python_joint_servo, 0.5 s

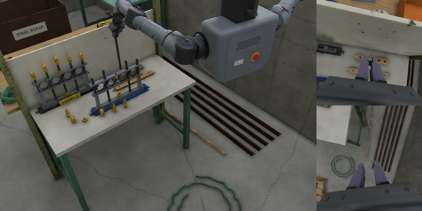R joints 123 70 -114 117 -76 9 -75, 460 -348 375, 22 14 -97, 54 -84 0, 27. L joints 103 22 -123 43 -55 13 -51, 776 345 345, 46 8 -88, 17 -98 0, 11. Torso joints 469. Base. Camera -948 842 1260, 68 -31 -66, -45 -89 -5
right.servo_j([2.140, 1.224, -1.996, 2.041, -1.333, 0.156, -1.314])
right.gripper.move(0.027)
left.servo_j([1.790, 0.392, -2.150, 0.747, -0.951, 0.220, -0.899])
left.gripper.move(0.011)
torso.move(0.469)
base.move(0.000, 0.000, 0.000)

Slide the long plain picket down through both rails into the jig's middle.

right.servo_j([2.140, 1.223, -1.996, 2.041, -1.332, 0.156, -1.314])
left.servo_j([2.044, 0.631, -2.083, 1.136, -1.135, 0.136, -0.868])
left.gripper.move(0.000)
